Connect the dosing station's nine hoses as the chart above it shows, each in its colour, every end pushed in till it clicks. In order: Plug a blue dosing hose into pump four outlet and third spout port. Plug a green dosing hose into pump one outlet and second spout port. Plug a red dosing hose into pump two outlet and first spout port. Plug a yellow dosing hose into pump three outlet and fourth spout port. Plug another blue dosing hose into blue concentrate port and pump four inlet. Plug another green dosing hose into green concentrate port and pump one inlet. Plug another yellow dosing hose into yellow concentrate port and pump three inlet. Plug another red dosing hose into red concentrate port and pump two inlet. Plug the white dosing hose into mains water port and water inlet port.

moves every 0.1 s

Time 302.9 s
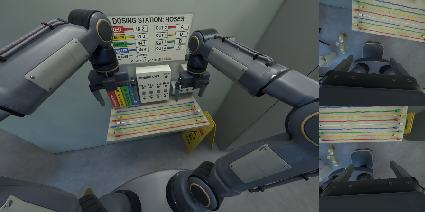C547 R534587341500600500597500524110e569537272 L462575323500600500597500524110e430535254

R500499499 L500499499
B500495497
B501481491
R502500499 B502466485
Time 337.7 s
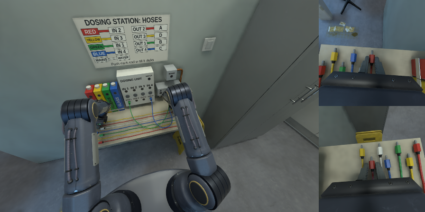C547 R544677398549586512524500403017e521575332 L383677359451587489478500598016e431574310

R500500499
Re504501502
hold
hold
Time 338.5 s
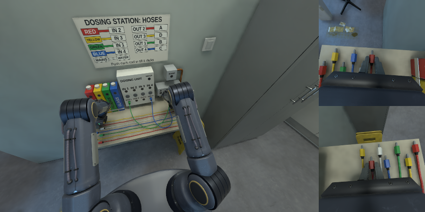C548 R544675398549586513525500403016e522573331 L383675358451587489479500598016e431573309

R499472493500495499500 L504470494500506500500
R499462490500492500500 L506461492500508500500
R498455488500489500500 L507455489500510501500
R498455482500488500500 L510456484500512501500
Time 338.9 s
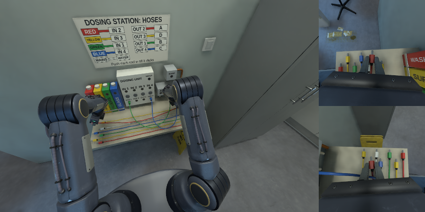C548 R543658394547586519538500407016e525561323 L386658355449586497492500600016e433561300

R499460475500488500500 L513460479500513500500
R499467467500487500500 L516467471500512500500
R499474460500487499500 L519474465499512500500
R499478456500487499500 L522478461499513500500e497473453
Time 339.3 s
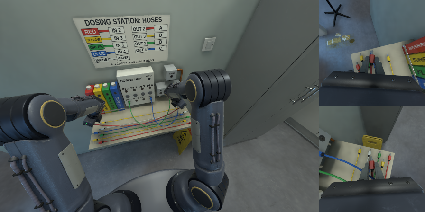C547 R543646381543586528553500415016e532546306 L392646344450586505510500600016e434545282

R499481455499488500500 L523481460500512500500e494478451
R497483460499487500500 L526484466500513500500
R494485469500486500500 L529487475499514500500
R490489485500485500500 L533493492499514500500
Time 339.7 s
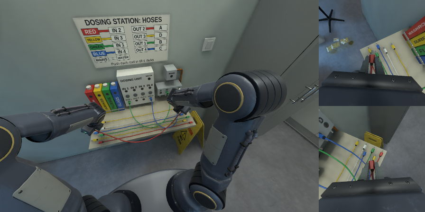C547 R540638364536586537571500430016e543537290 L405638330452586516532500595016e431537262

R485493500499485500500 L536499508500515500500
R481497513499484500500 L540504522500517500500
R480498520500483500500 L542506528500517500500
R478499523500482500500 L544507531500517499500
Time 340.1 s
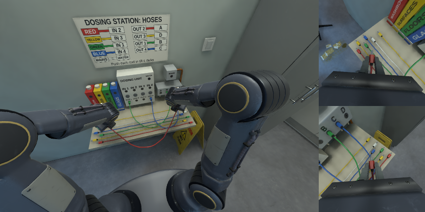C547 R533637369527586543585499447016e545537289 L420640338456586526552500586016e436537265

R478498523500482500500 L544506531500518499500
R479499522501482501500 L543506531500518500500
R479500522501482501500 L544507531501518500500
R480503523500483500500 L544507531501518499500
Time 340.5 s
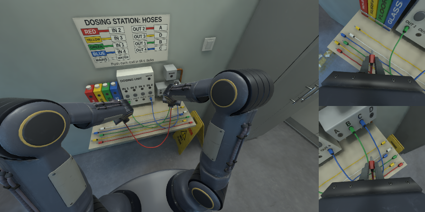C547 R523637381513586549597500474016e543539295 L441644353466586538575500567016e443540274

R481505524500483500500 L541507531500517499500
R482507525500482500500 L535509535500518500500
R484508524501483500500 L527510537501517500500
R484509524501483501500 L518512542501517499500
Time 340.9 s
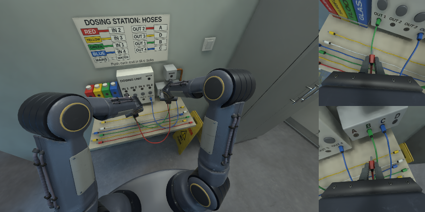C547 R515641392500586551600499500016e543543304 L456648369477586545589500545016e447546285

R484509524500483501500 L510513545500517499500
R484508525500485500500 L503514546500515500500
R486507526500487500500 L500513545501513500500
R488505525500491500500 L497509538501509500500
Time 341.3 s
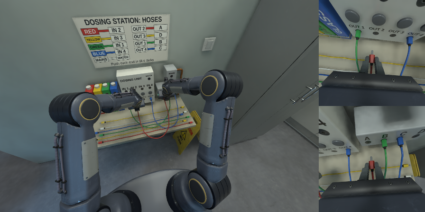C548 R509645403489587549598500521016e546551314 L458654389487586549597500525016e443557298

R491504522501495500500 L495506531501505500500
R494502515501498500500 L495503519
R497500509 L496501510500501500500
L498499504
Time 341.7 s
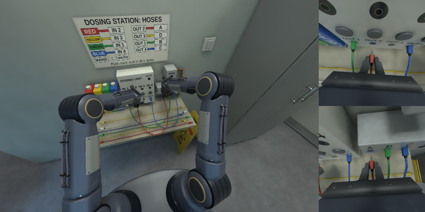C548 R507646410488586549597500524016e546556320 L457656397489586549598500522016e441564304

R500499500
hold
hold
R499499500 L500499500
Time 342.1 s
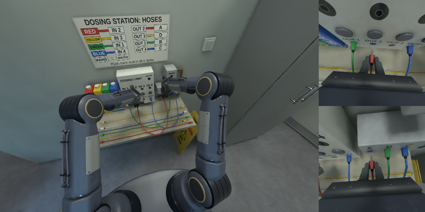C548 R507646410488586549597500524016e546556320 L456656397489586549598500522016e440564304

R498500502 L499499502500499499500
R497500503 L499500504499499499500
R498500503499500500500 L498500505
R498499503 L499499504
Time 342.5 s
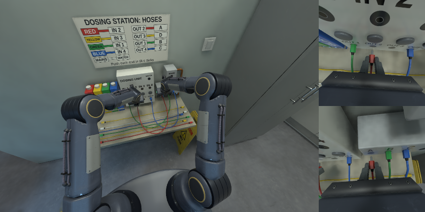C548 R506646412488587548597500524016e545557321 L456656399489587548597500523016e440566305

R499499503 L499499503
R499499504 L499499504
R499499504 L498499504
R499499504 L497499503
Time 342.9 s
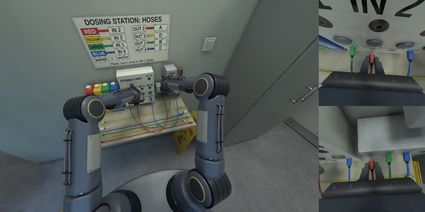C548 R506646413488587548597500524016e545558323 L456656401489587548597500523016e440568307

R500499502 L498499502
R499498501 L500498501
R498498500 L501498501
R497499500 L501499501
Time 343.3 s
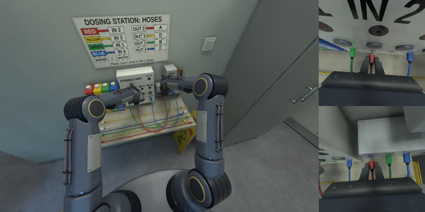C548 R506646414488587548597500524016e545559324 L455656402489587548597500523016e440568307

R498500500 L501501501
R499500500 L499501500
R499500501 L498500501
R499499503 L497499502
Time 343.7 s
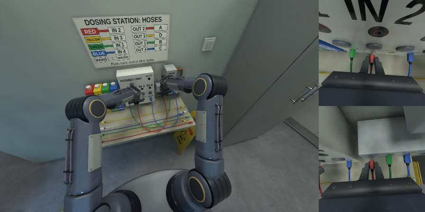C547 R505646415488587548597500524016e544559324 L455656403489587548597500523016e440569308

R499499505 L498499504
R498499506 L498499505
R498499506 L498499506
R498499507 L498499506
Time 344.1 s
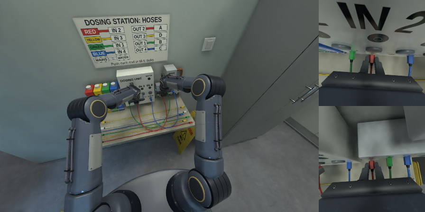C547 R505646417488587547597500524016e544561326 L455656405489587547597500523016e439571309

R497499508 L497499507
R497499509 L497499509
R497499508 L497499509
hold
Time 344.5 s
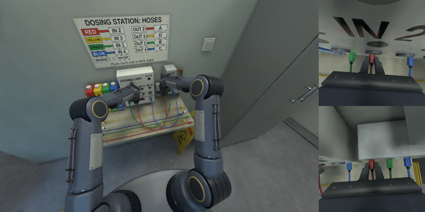C547 R505646419488588547597500524016e543562328 L454656407489588547597500523016e439573311

hold
R498499506 L498499505
R498500505502499501515 L498499504502500500515
R499500503502499501512 L499499503502500500512
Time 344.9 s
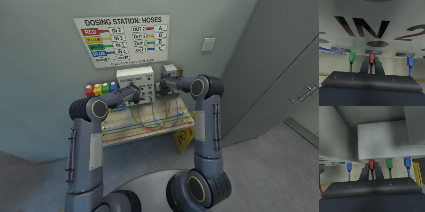C547 R505646418488587547597500525016e543562327 L454656406489587547597500523016e439573311

R499499501 L499499501
R499498499502500500500 L499497499
R501496494 L500495496501499500500
R503487488501502500500 L503488489500498500500
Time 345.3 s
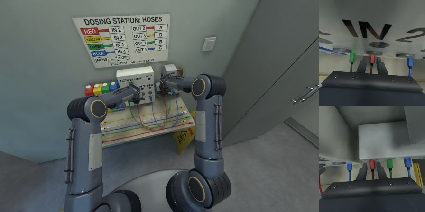C548 R505645416488587549597500524028e544561325 L455655404489587548597500524028e440571308

R505481483501505501500 L504482483500496500500
R507479479501509501500 L502478479501492500500e504481486
R510478477501512501497 L499478475500487500500e506480484
R517483480502515501500 L491484475500484500500
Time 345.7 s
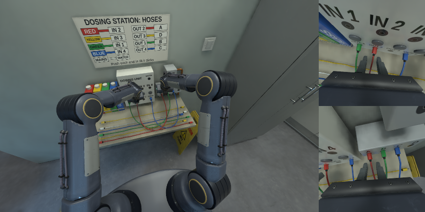C548 R509636408494585552600501510025e544552316 L455646396482587546593499538028e441562302

R525489484502518502495 L481491476500482500500
R531495489502518502500 L471498479499482500500
R535498492502519502496e502493490 L465502481499481500500
R538501494502519502500 L461504481500480501500
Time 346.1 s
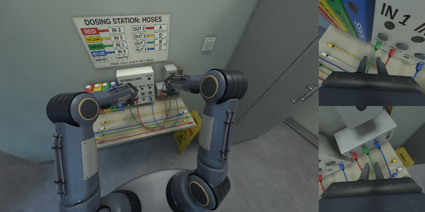C547 R521635404504584554599504485016e544546309 L444645388471587540581499559028e442557298

R538501494502518501495 L462504481500481501497
R538501494502518501500 L463504482500482500500
R539501493502518502497 L461504481500481500497
R538501494503518502500 L461504481500481500500
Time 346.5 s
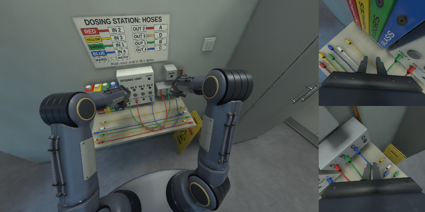C547 R540636402518582554590509456006e544545306 L425648380460587529558500582025e441556296

R537502494503518501494 L461503481500481500500
R532505496502518501500 L462504481500481500500
R526511497502518502500 L463505481500481500500
R517520501502519502500 L463505481500481501500
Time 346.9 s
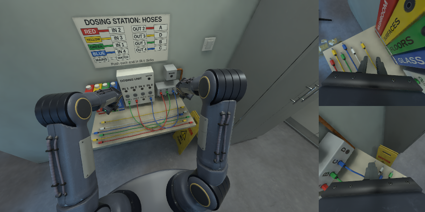C547 R553639400531581550574513434000e541545307 L408650372453587516532500595025e438556296

R508528504502519502500 L464507482500481501500e489507506
R502533507502518501500 L469512487500481500500
R499535508502518501500 L474518491500481500500
R497535508503517502500 L482524495500481500500
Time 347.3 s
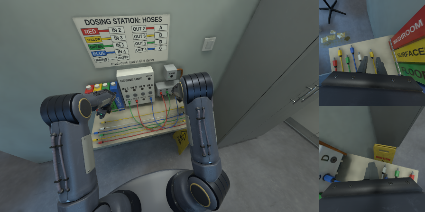C547 R554654404542581542553516417000e529555317 L396656367450587502504500600025e434560300

R498535508503515502525 L487529499500481500500
R498531506502511501500 L490528501500483500500
R499525504501507501500 L492525501500486500500
R499517502 L495517500500490500500
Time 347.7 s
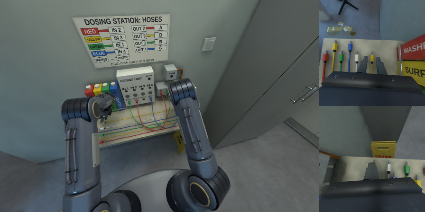C548 R553667406546580538540519410005e521566326 L392668368451587490480500598025e434572309

R499510501500501500500 L497510499500494500500
L499504499500497500500
hold
hold
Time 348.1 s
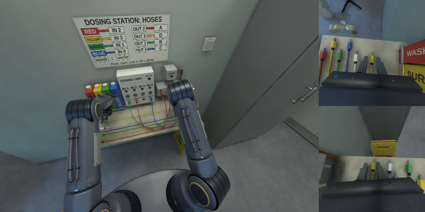C548 R553669407546580537539519410025e520568327 L391670368452587488476500597025e433576311

hold
hold
hold
hold
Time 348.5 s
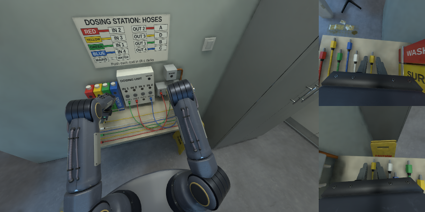C548 R553669407546580537539519410025e520568327 L391670368452587488476500597025e433576311

R501500500
hold
hold
hold
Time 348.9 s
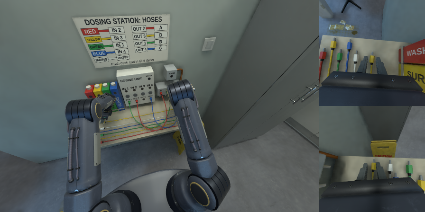C548 R553669407546580537539519410025e521568327 L391670368452587488476500597025e433575311

R500504500 L500504499
R500509500 L500509500500499500500
R500513501 L500513500500498500500
R499513501 L500513500500498500500
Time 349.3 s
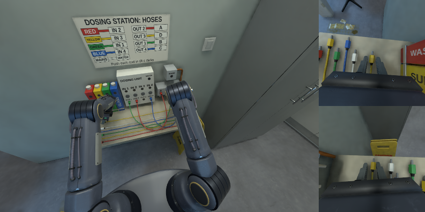C548 R553672408546580537539519410025e520571329 L391674368452587487475500597025e433578312

R499510501 L500510499
R500506501 L500506499
R500503500
R500501499
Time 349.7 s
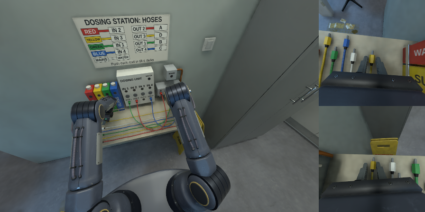C547 R552676408546580538539519410025e519573330 L391677368452587487474500597024e433580313

hold
R500500499500500500475 L500501499500500500475
hold
hold
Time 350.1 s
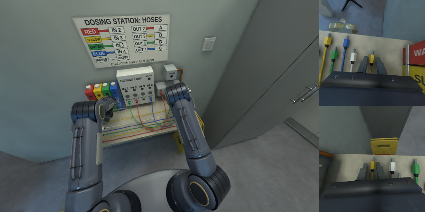C547 R552676408546580538540520410021e519573330 L391677368452587487474500597024e433580314

hold
hold
hold
hold
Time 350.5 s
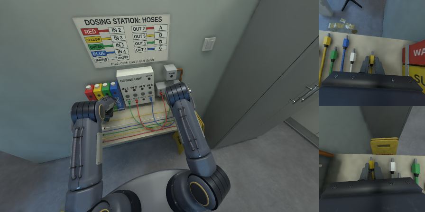C547 R552676408546580538540520410014e519573330 L391677369452587487474500597016e433580314

hold
R501497498 L501498497500500500500
R501493496 L501493496
R501483493499501499500e507488494 L501481495500502500500
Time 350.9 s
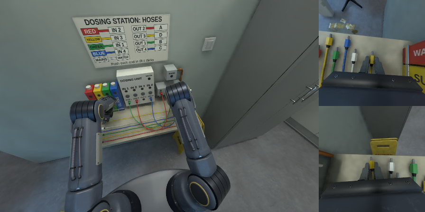C548 R553675407546581538540519410014e519572329 L391676368452587487474500597016e434579313

R501472489498502499500e510480490 L502470494500505500500
R501462484497502500500e510473483 L505462492500508500500
R500456480496502499500e511470478 L506456489500510500500
R500458475495502498500 L509457484500511500500
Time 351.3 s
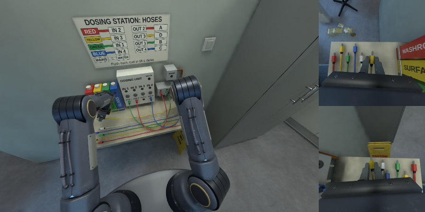C548 R553658400548582533537515408014e523561322 L393658364451587494487500599016e434566305

R500461471496502498500 L512461479500512500500
R500468465496503498500 L516468470500513501500
R500475461495503498500 L519476463500513500500
R500480458495502498500 L522480458499512500500
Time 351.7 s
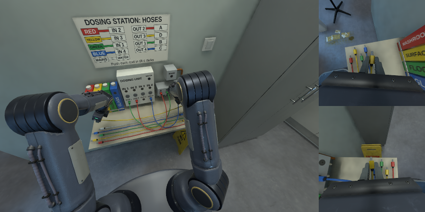C548 R552645385551582525535508406014e526549310 L401646350450587504507499600016e436549288

R500482456496502499500 L523482456499512500500
R500484458496502499500 L523484458500512500500e493477455
R500485461496501498500 L524485461500513500500
R502487474497497498500 L525489474499512500500
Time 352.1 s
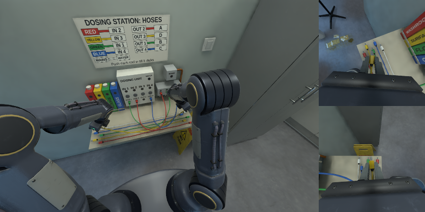C547 R552639368553582521534502406014e530541298 L411639334452586514526499597016e434539268

R504490487498492499500 L529494488499513500500
R506495503498488500500 L532499504500513500500
R507497514499484500500 L535502516500513500500
R508498521500482500500 L536505523500513500500
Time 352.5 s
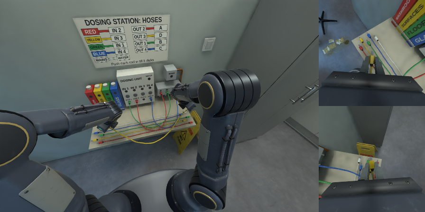C547 R554636370549582527549500413014e536539294 L422639335454586521542500591016e436537265

R509499523501481500500 L537505525500514499500
R508498522501482500500 L535504524500514499500
R507498521500482500500 L535505524500514500500
R507498522500481500500 L536505524500513500500
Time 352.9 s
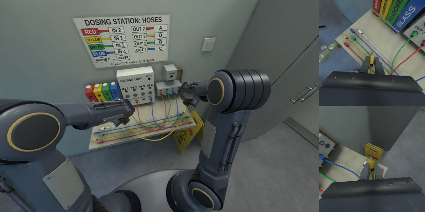C547 R558636380540582540571500430014e542539295 L438641346460587530560501580016e442540273

R507498522501481500500 L537505524501513499500
R505499521501482500500 L536505524501514499500
R502500520500482500500 L535505524500514500500
R498502520500481500500 L535505524500514500500
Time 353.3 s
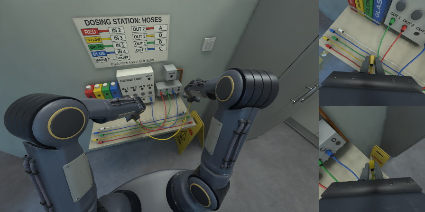C547 R560637391525582551590500456014e549541298 L456644359468587538577501564016e448543280

R493504520500481500500 L535505524501514500500
R489505519500482500500 L531505525501513499500
R488506518500482500500 L526507528500513499500
R487506518501481500500 L518509532500513500500
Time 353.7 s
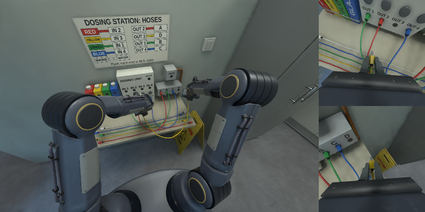C547 R556639398513583555598499478014e555544303 L468647369475587543587500550016e452549288

R487507519501481500500 L512511536500514500500
R487506518500481501500 L506511537501514499500
R487506517500482500500 L502512538501513499500
R487506519500483500500 L500511538501511500500
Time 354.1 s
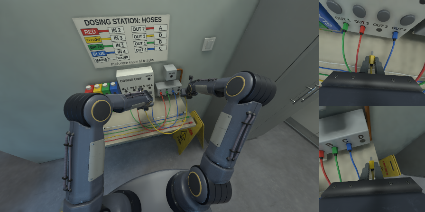C547 R551642407497582557600500506014e564550309 L472652385484587547595500531016e451558299

R487506521500486500500 L498509535501508500500
R490505522500490500500 L496506530500506500500
R491504521500494500500 L495504524
R493502516500497500500 L496502515
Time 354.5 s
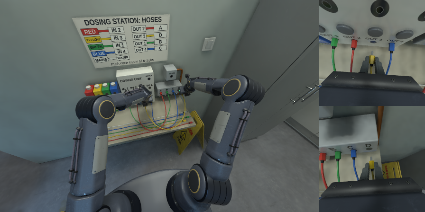C548 R547645417488583555598500522014e568558317 L471656399488587548597500523016e448568307

R496500509 L497500508
R498499503501500500500 L498499503501500500500
L499499500
hold
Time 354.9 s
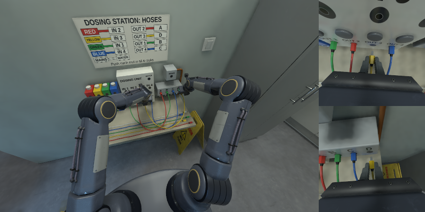C548 R546646419487582555597500523014e568560319 L471656401489587549597500523016e448570308

hold
hold
hold
R499498499
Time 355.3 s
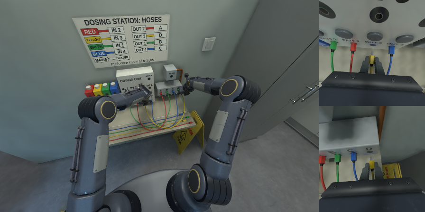C548 R546646419487582555597500523014e568560319 L471656401488587549597500523016e448570308

hold
hold
hold
R498498499 L499499500
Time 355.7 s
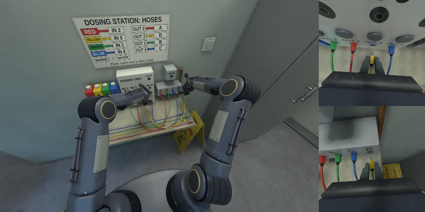C548 R546645420487582555597500523014e568560319 L471656401488587549597500523016e448570308

R497498500500499500500 L499500502
R496499502500498500500 L498500504499500499500
R496499503 L498500504
R497499503 L498499504
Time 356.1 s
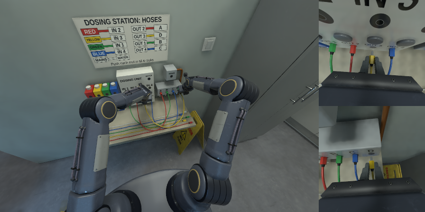C548 R544645421486582555597500524014e568561320 L470656403489587548597500523016e448572309

R498499503 L499498504
R498499503 L498499504
R499498504 L497500503
R500498504 L497499502
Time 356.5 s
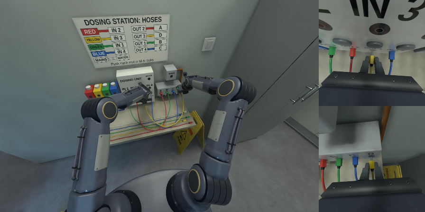C548 R544645423486582555597500524014e567562321 L470656405489587548597499523016e448574311

R499498502 L498498502
R498498500 L500497501
R497498500 L501498501
R496499500 L501500501
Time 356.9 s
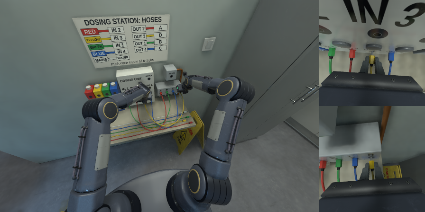C548 R544645424487583555597500524014e567563322 L470656406489587548597500523016e448574311

R497500500
R498500501 L498501500
R497500502 L497500501
R497499504 L498499503
